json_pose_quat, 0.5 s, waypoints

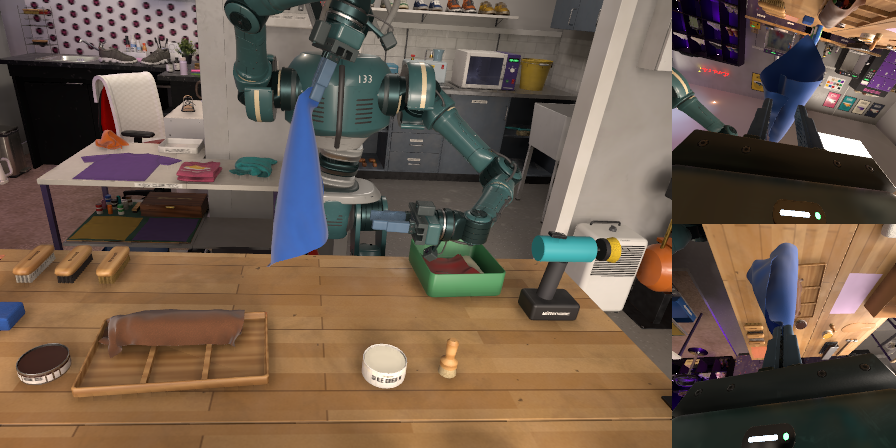R 506 -63 462, 12 -36 -93, 95 30 0, 2. L 490 73 211, 0 -100 4, 100 0 0, 32. Base. Camera 1352 -60 604, -90 5 -43, 3 100 6
{"right": {"position": [0.506, -0.063, 0.462], "rotation": [0.156, 0.579, 0.792, -0.111], "gripper": 0.002}, "left": {"position": [0.490, 0.073, 0.211], "rotation": [0.509, 0.488, 0.492, -0.510], "gripper": 0.032}, "base": [0.000, 0.000, 0.000]}

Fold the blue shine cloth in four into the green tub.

{"right": {"gripper": 0.003}}
